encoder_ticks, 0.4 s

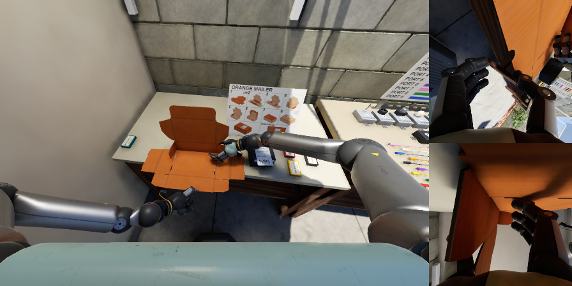R joints 66 34 -102 79 -16 22 -42, 584 4 838, 12 83 -54, -99 9 -8, 40, tips 0 -29 145, 23 28 147, 0 28 147, -23 28 146. L joints 52 60 -123 128 21 -35 -123, 348 103 797, 48 -51 -72, 58 -43 69, 44, tips 0 32 145, 23 -30 146, 0 -29 146, -23 -30 146. Torso joints 774. Base. Head 0 52. Camera 128 1 1494, 62 0 -79, 0 -100 0
2795,2440,893,2943,1863,2297,1576,40,0,-29,145,23,28,147,0,28,147,-23,28,146,2644,2725,649,3503,2284,1654,647,44,0,32,145,23,-30,146,0,-29,146,-23,-30,146,774,0,0,2048,2048,2636

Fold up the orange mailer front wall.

2776,2451,880,2962,1894,2256,1529,25,0,-24,144,23,46,149,0,29,146,-23,28,146,2705,2704,692,3503,2167,1623,763,44,0,32,144,23,-30,146,0,-30,146,-23,-30,146,773,0,0,2048,2048,2636
